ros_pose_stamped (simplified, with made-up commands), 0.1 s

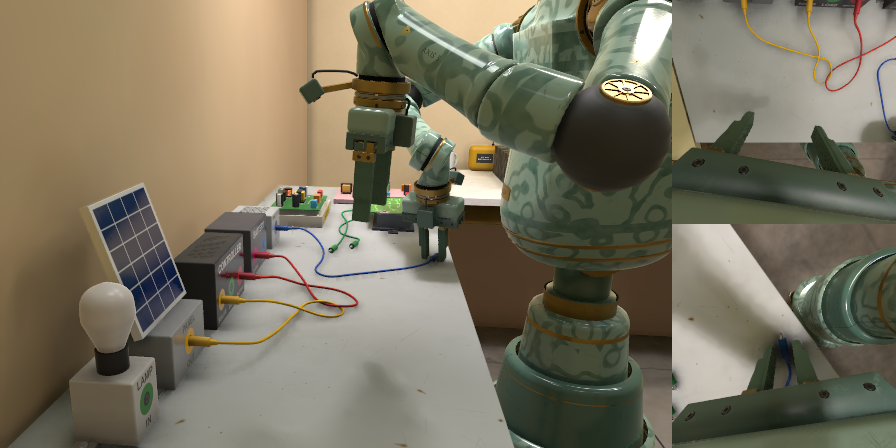R 262 -86 15, -9 -20 -98, -91 41 0, 24. L 382 305 202, 6 -3 -100, -21 -98 2, 80. Base. Camera 365 1005 358, 8 -96 -26, -100 -9 1
right_pose: {position: {x: 0.2617, y: -0.0856, z: 0.0149}, orientation: {x: 0.540, y: -0.835, z: 0.061, w: 0.093}}
right_gripper: {position: 0.0244}
left_pose: {position: {x: 0.3817, y: 0.3049, z: 0.2015}, orientation: {x: 0.994, y: -0.107, z: 0.030, w: 0.011}}
left_gripper: {position: 0.0804}
base: {forward: 0.0000, left: 0.0000, turn_left: 0.000}

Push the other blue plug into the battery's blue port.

right_pose: {position: {x: 0.2610, y: -0.0857, z: 0.0156}, orientation: {x: 0.540, y: -0.835, z: 0.061, w: 0.093}}
right_gripper: {position: 0.0004}
left_pose: {position: {x: 0.3815, y: 0.3049, z: 0.2016}, orientation: {x: 0.994, y: -0.107, z: 0.030, w: 0.011}}
